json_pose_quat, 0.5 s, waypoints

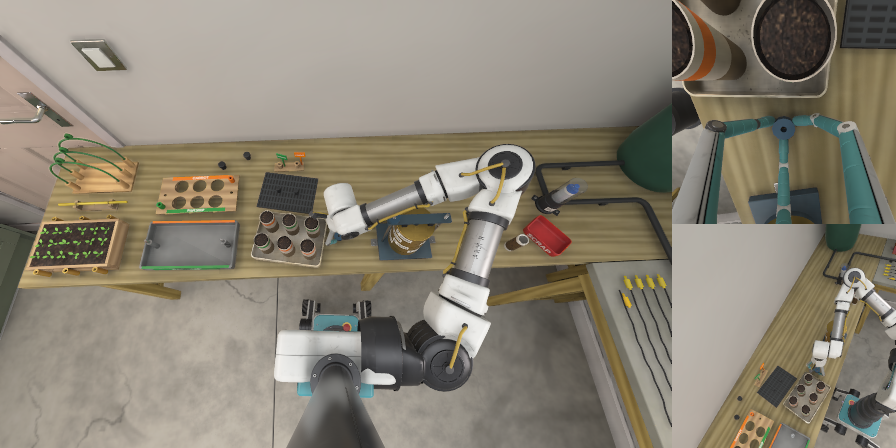R 393 -5 14, 0 0 -100, 81 -59 0, 31, tips 0 -22 199, 19 11 199, -19 10 199. Base. Camera 74 -4 962, 36 1 -93, 2 -100 0
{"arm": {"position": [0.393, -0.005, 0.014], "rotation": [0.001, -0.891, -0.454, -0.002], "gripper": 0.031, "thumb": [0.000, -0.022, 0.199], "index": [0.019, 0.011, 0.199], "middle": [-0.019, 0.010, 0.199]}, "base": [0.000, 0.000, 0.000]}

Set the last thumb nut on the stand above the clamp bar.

{"arm": {"position": [0.393, -0.005, 0.044], "gripper": 0.013, "thumb": [0.000, -0.007, 0.195], "index": [0.001, 0.000, 0.193], "middle": [-0.001, 0.000, 0.193]}, "base": [0.000, 0.001, 0.000]}
